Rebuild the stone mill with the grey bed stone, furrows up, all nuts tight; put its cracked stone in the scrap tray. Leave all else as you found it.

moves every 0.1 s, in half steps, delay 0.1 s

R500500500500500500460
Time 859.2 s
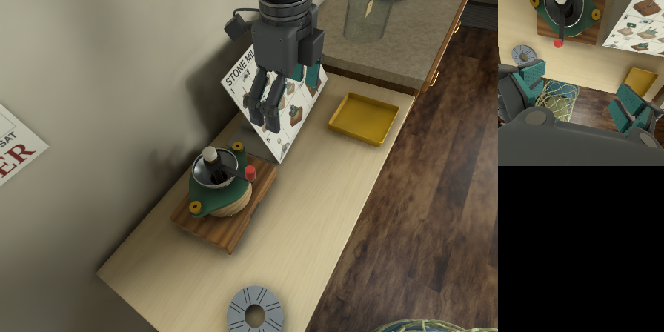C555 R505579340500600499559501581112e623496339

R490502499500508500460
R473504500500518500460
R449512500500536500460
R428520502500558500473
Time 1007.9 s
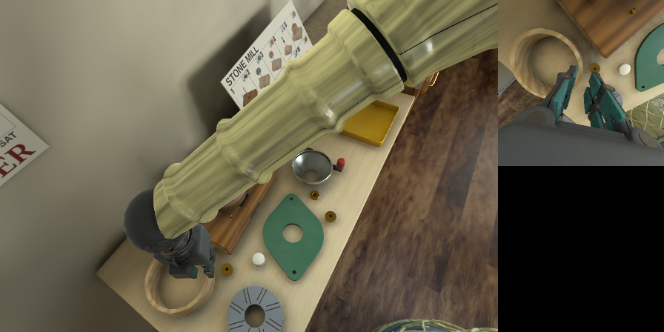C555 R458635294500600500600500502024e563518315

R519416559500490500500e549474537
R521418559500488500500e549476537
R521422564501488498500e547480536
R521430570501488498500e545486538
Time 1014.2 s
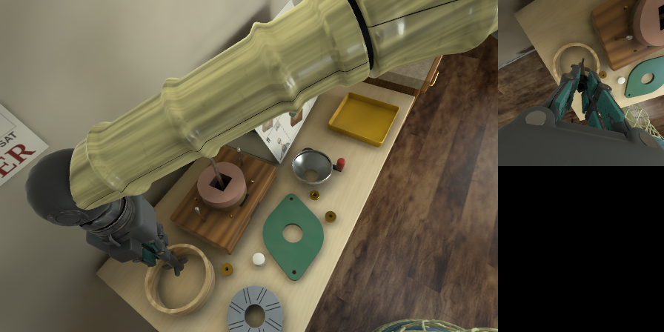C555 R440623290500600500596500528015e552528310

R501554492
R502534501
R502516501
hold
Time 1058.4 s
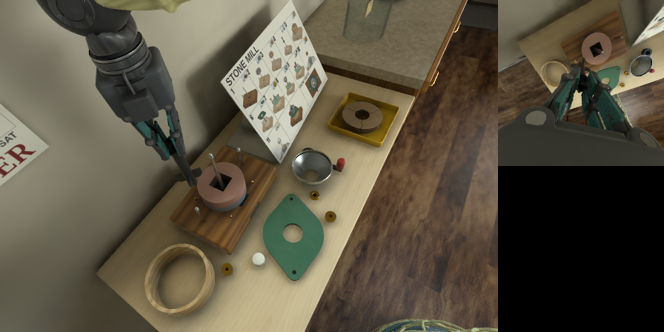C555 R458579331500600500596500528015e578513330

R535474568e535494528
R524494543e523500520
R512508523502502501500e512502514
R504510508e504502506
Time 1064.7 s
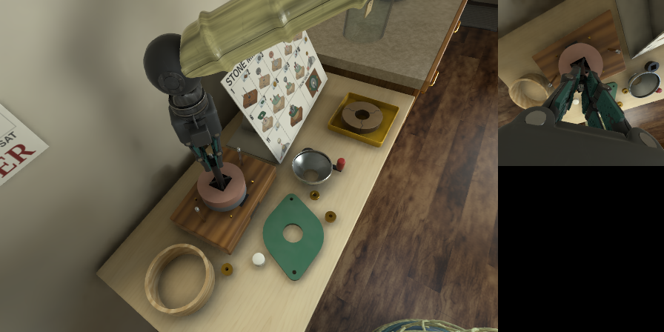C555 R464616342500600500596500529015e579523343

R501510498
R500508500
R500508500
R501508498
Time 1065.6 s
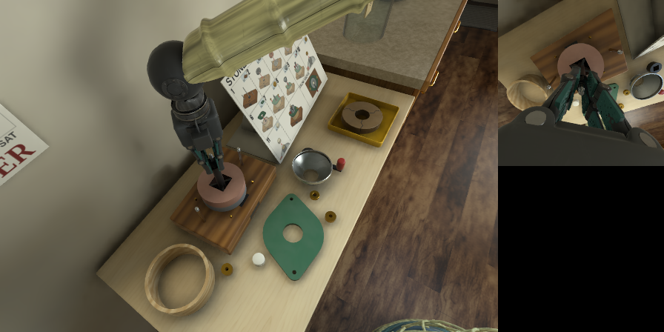C555 R464618342500600499596500529015e578524343

R500500500
R500498500
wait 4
R501500498500500500521
hold
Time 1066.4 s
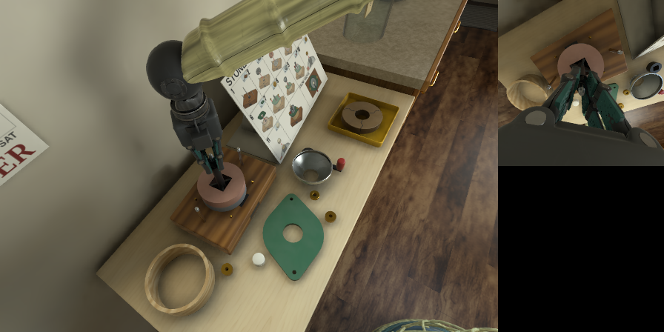C555 R464618342500600499596500529015e578524343

hold
hold
R500494500
R500484500
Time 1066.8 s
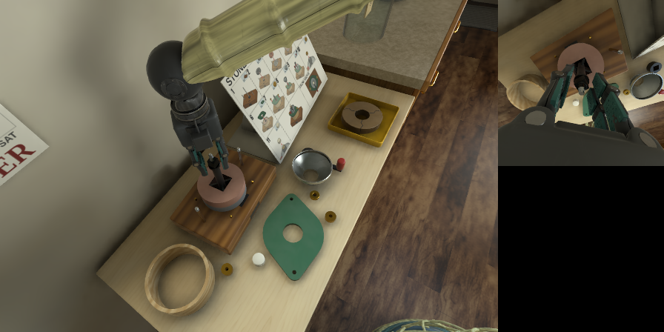C555 R464618342500600499596500529036e578524343

R501468498
R501450496
R500440487e510482489
R499442472500502500500e507480483
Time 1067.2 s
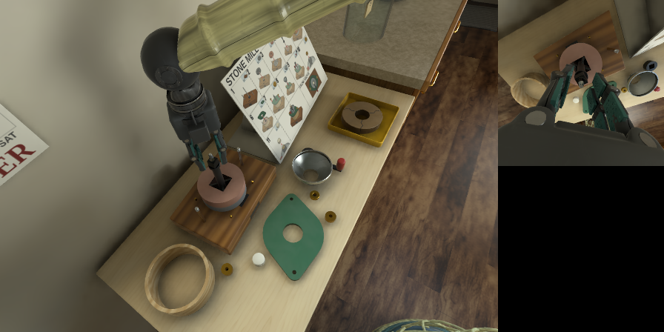C555 R464610341500600499596500529036e580520341

R496452453500506500488e502474473
R495466431500510500500e495472463
R494492416500512500500e486478458
R490516408500512500500e479484455
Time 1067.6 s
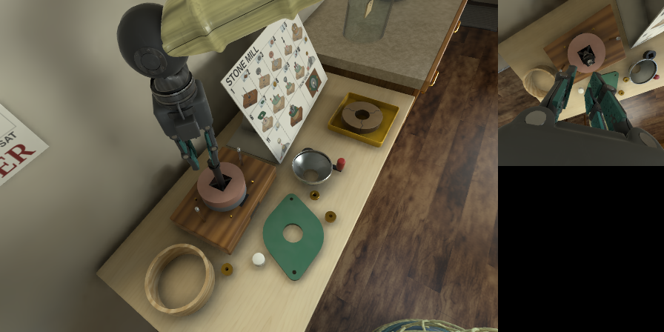C555 R463601329500600499597500524024e580515333

R487538410500514500500e470492457
R485556415500514500500e465500459
R487568424500514500500e462508462
R486576432500514500500e461514466
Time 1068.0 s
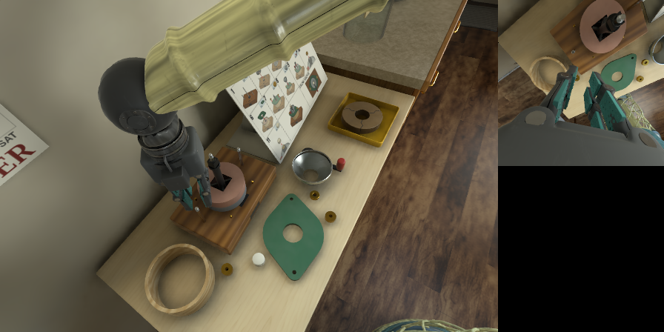C555 R461610310500600500599500513024e572514324

R487582437500512500500e458520467
R490584440500510500500e457522469
R491584443499510502500e459522470
R492584447499510502500e459524470
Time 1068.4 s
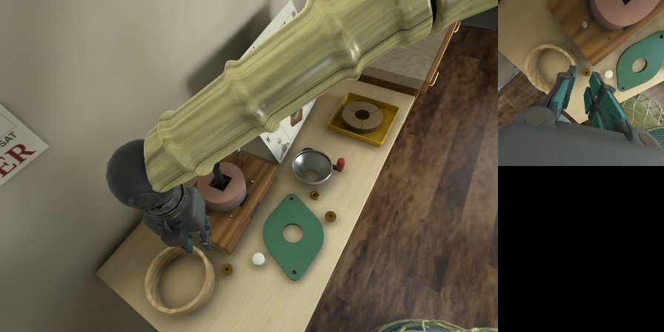C555 R458628296501600500600499504024e563519316

R495576456500508500500e464526474
R496558473e476522484
R500536487e485514495
R501512496499500502500
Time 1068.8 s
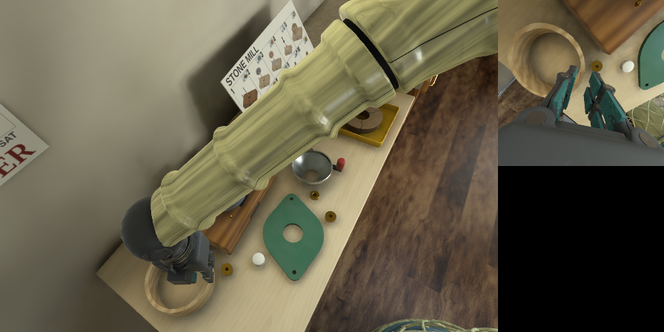C555 R457644288501600500600499500024e556524312

hold
hold
hold
R498516499
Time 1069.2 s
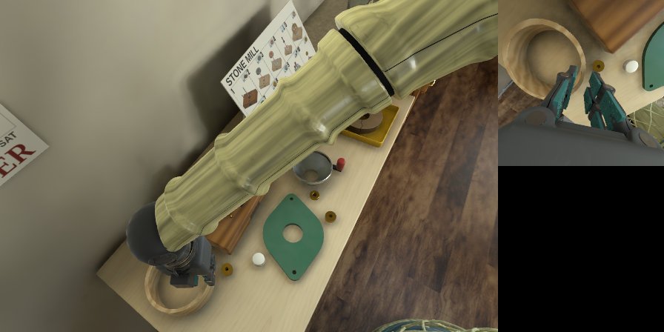C555 R457644288500600500600500500024e557524313

R498530499
R500532500
R500524500
hold
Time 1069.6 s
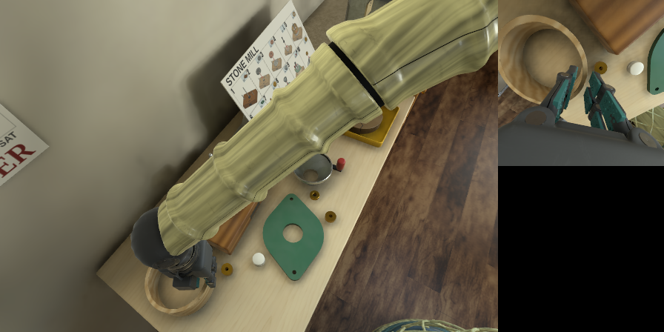C555 R457650288500600500600500500024e554526312

hold
R500500500500500500483
hold
hold
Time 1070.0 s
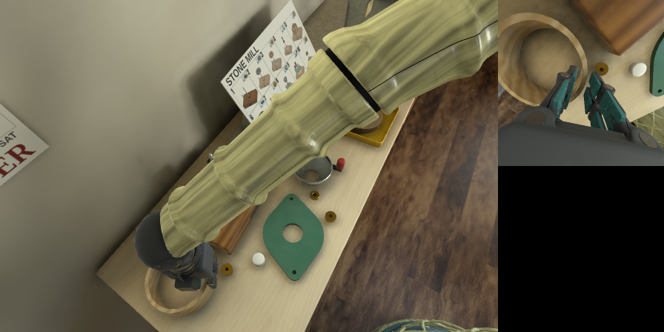C555 R457651288500600500600500500012e554527312

hold
hold
hold
R500482500
R502460501e516484503
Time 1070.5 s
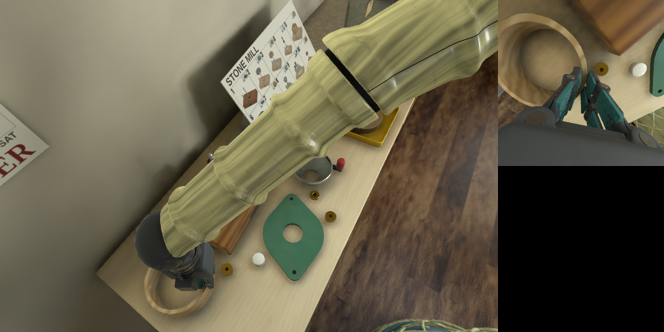C555 R457650288500600500600500500012e554526312

R502436507e525474508
R503422516e532468510
R505410525e538464512
R508404532e543464516
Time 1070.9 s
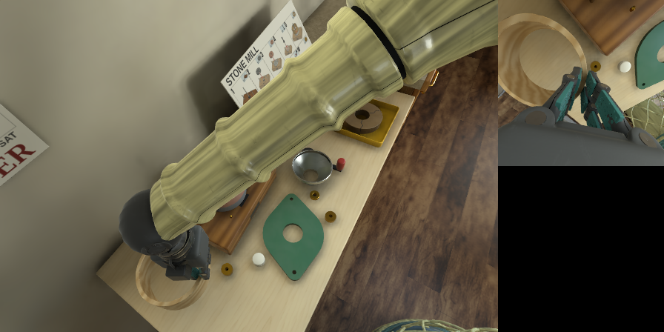C555 R457634291500600500600500500012e561519314

R513400538e547464517
R516404541e546466519
R519408546e546468519
R522412549e548470522
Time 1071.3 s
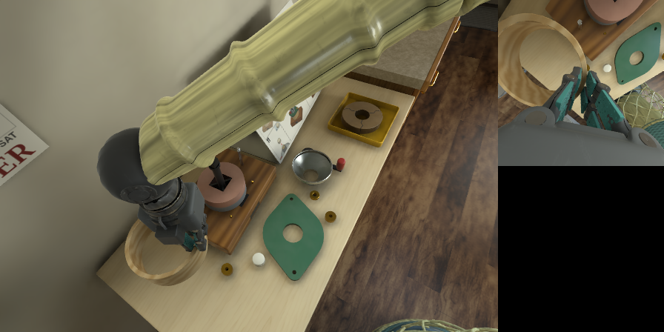C555 R461612301500600500600500500012e572512318

R526416555e549474524
R531420560e551476525
R535432566500502500500e551480529
R540448572e550484533
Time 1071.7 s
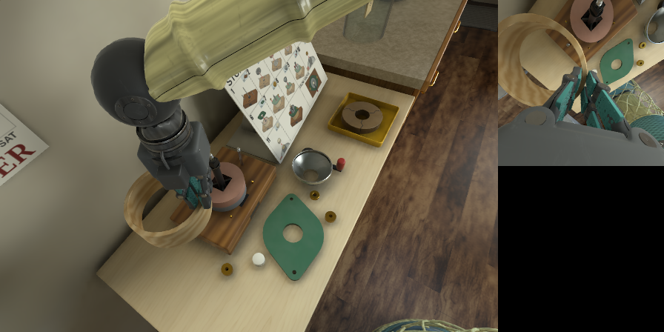C555 R467595314500600500600500499012e583506325

R541470574e547490536
R539494574e542498539
R536524571e531506540
R532550563e522514541
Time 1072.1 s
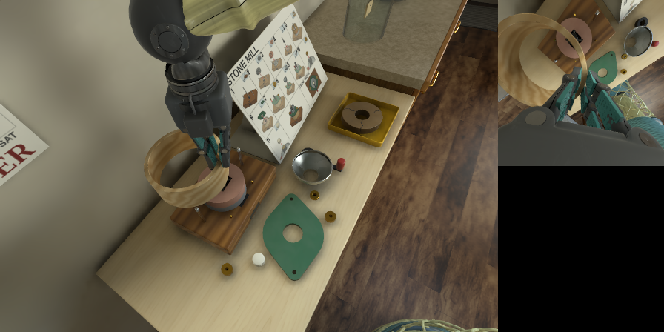C555 R476594330500600500600500499012e592506333

R525574552e510520539
R519586546e499526535
R511594531e489528528
R506596519e482530522
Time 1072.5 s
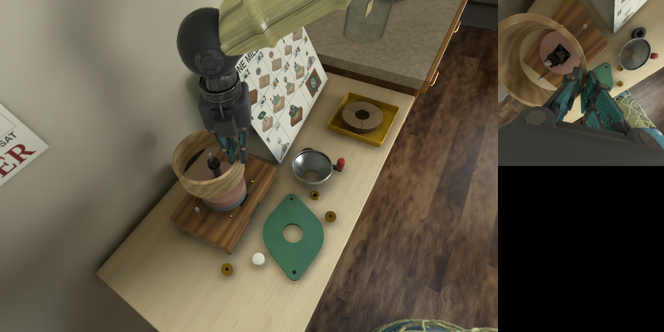C555 R480612341500600500600500499012e592511341

R504590508e478530516
R502582501e477526513
R501566498e478522510
R500548500e486516506
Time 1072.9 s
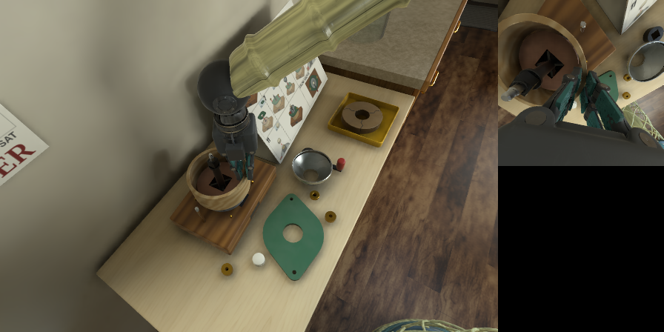C555 R481631342500600500600500499012e587517344

R501526498
hold
hold
hold
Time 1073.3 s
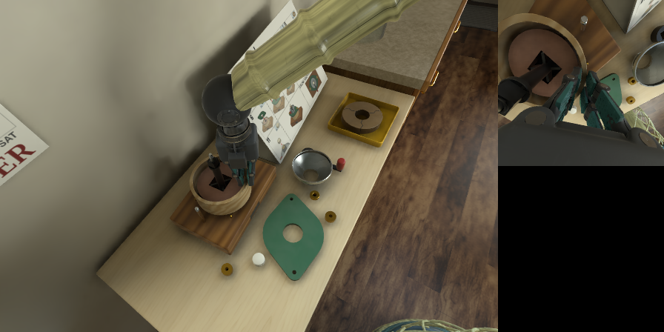C555 R481634341500600500600500499012e586519344

R500498500
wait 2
R500498500
hold
R500498500
hold
R500498500
R497500501
R496504501
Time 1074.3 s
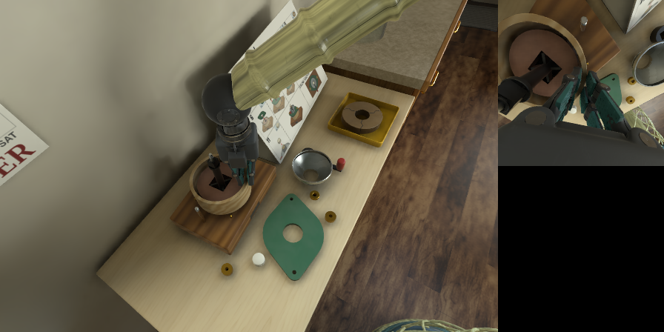C555 R481634342500600500600500499012e586519344

R496508499
R498508499
R500510500
R501510498
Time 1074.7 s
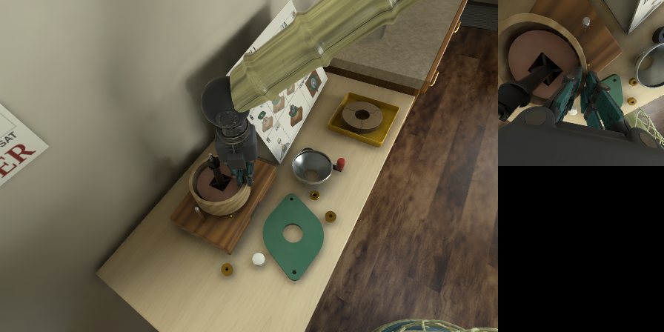C555 R480636342500600500600500499012e585520344

R500496500
hold
R499496497
hold
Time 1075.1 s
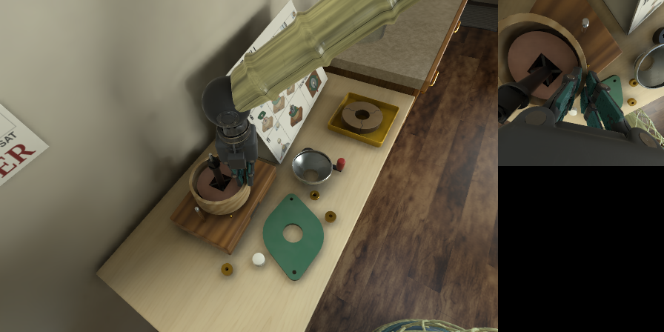C555 R480636342500600500600500499012e585519344

hold
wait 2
R500502500
hold
R498502499
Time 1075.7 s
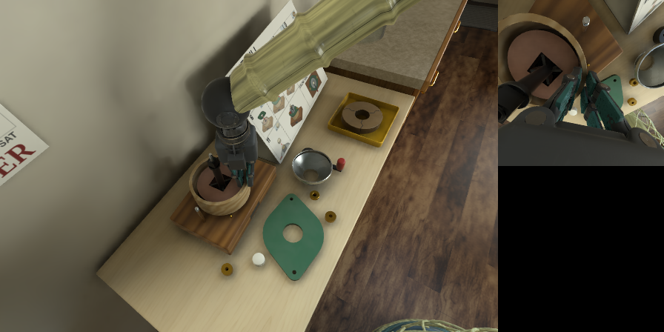C555 R480636342500600500600500499012e585520344

R499500497
R499500496
R501500496
hold
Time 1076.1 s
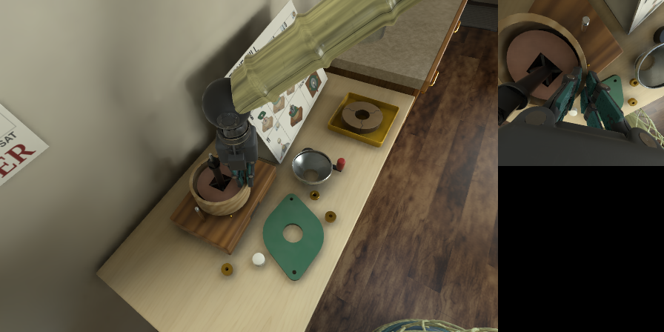C555 R480636342500600500600500498012e585519344

R503500499
R502500501
R501498503
R499498504
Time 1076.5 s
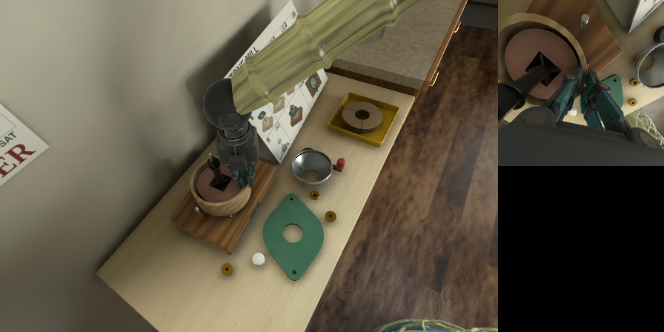C555 R480637342500600500600500499012e585519344

R497498501
hold
R496500499
R499500497
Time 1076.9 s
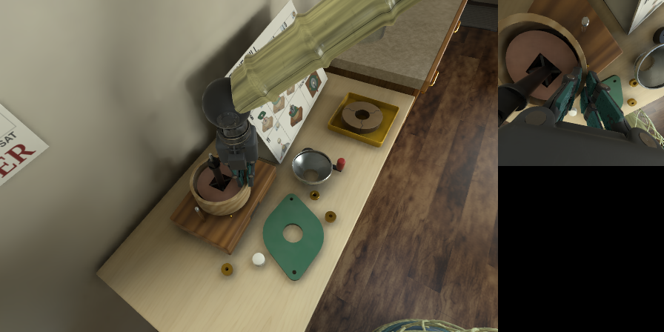C555 R480637342500600500600500499012e585520344

hold
R501502498
R501502498
R501504498
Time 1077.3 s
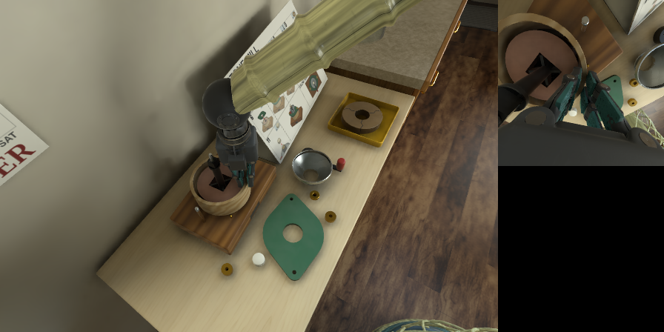C555 R480637342500600500600500499012e585520344

hold
R498502499
R498504499
R498506499
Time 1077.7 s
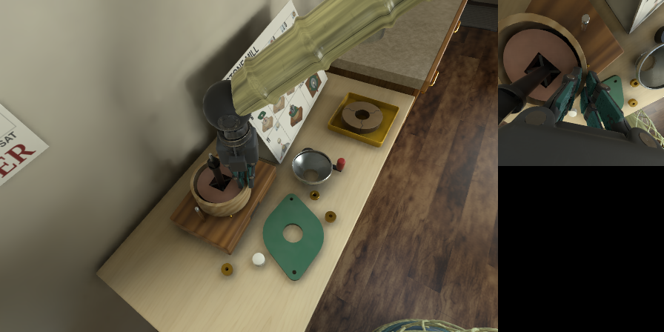C555 R480638342500600500600500499012e584520344

R500510500
hold
R500500500
hold
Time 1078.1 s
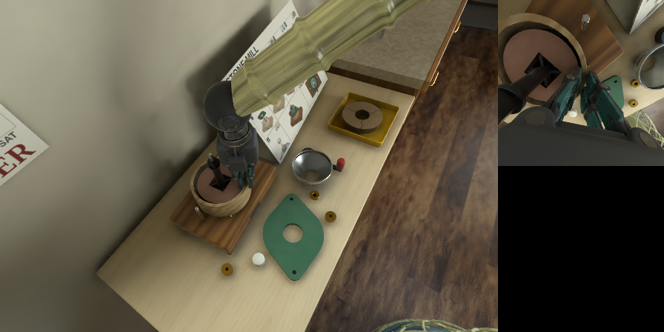C555 R480638342500600500600500499012e584520344

hold
hold
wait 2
R500500500500500500512
hold
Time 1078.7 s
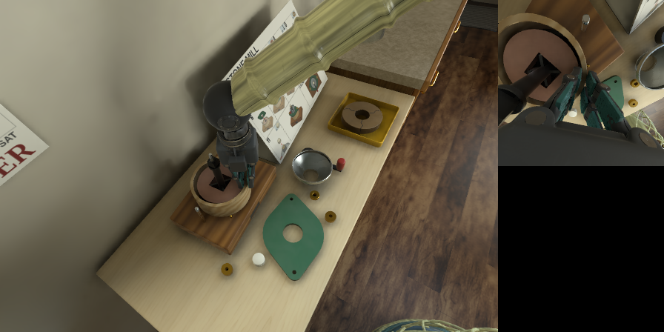C555 R480638342500600500600500499012e584520344

hold
hold
R501498498
R501486498
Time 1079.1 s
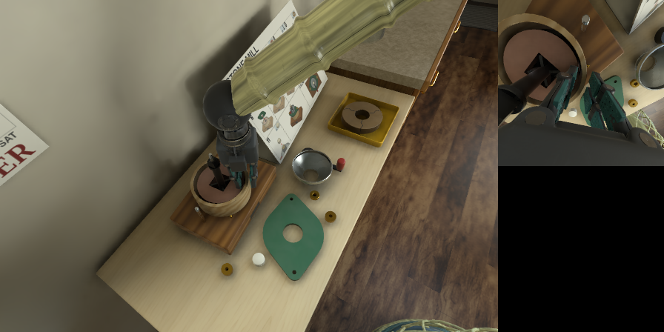C555 R480638342500600500600500499024e584520344

R501470498
R508460496499500502500
R520458490495500503500
R545464477489500503500e558482523
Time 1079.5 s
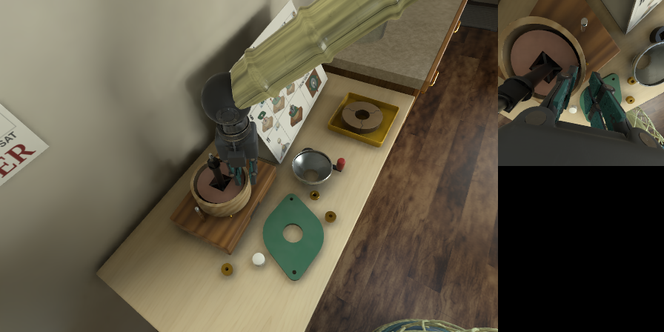C555 R481631341499600499600501499024e589516343

R568472465482500503531e578484538
R582486453475500505500e587492549
R582500440470502507500e589506556
R576524434468502507500e576528565
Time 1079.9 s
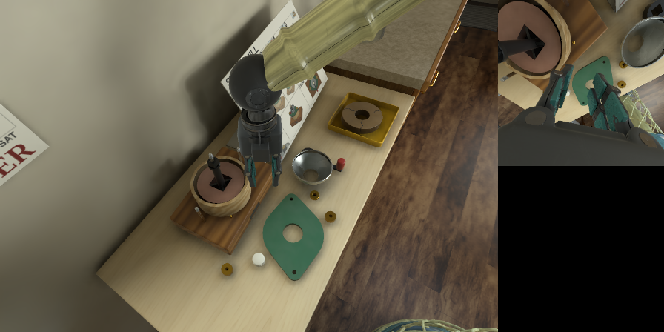C555 R496626333496599485600504498055e607514353

R566544433467500506500
R558560439467500506500
R554572444468500507500
R553578454473500506500e527572566
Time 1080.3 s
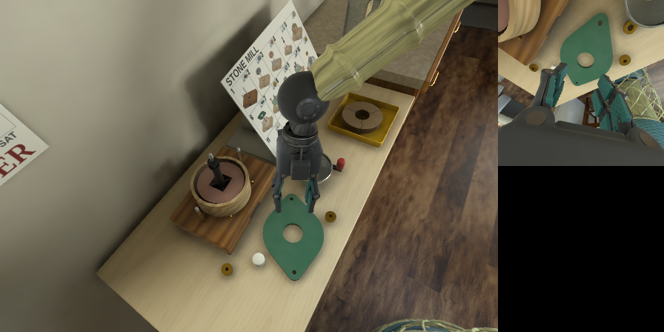C555 R510637319490592463600509496055e617524367

R547578465478502503500e519570557
R535566478487500502500e507552538
R519548487494500500500e498532520
R506522494e498514508
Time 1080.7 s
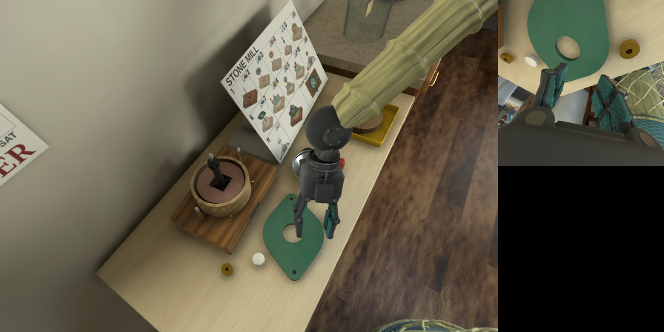C555 R519652313488586451599511495055e619535375

R503506497
hold
hold
R498516499
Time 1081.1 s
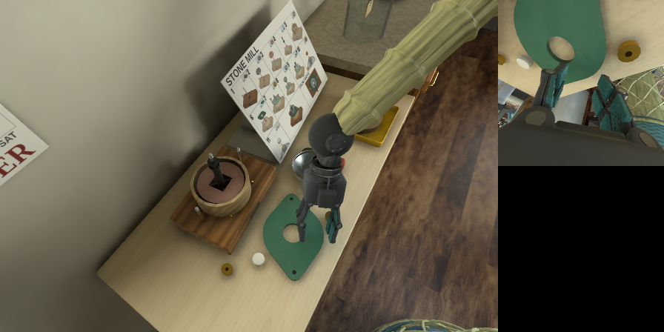C555 R520654312488586450599511494055e619536376

R498530499
R500534500
R500526500
R501514498
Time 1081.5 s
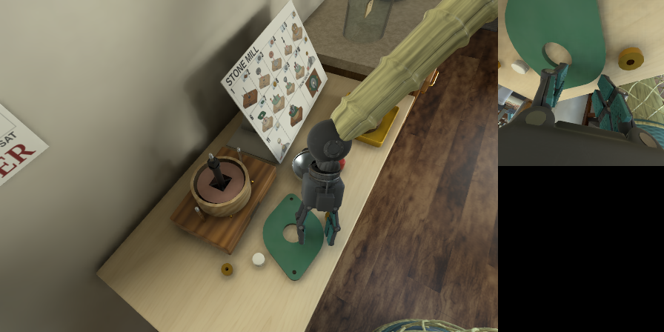C555 R520660312488586450599510495055e616538376

hold
R500502500500500500485
hold
hold
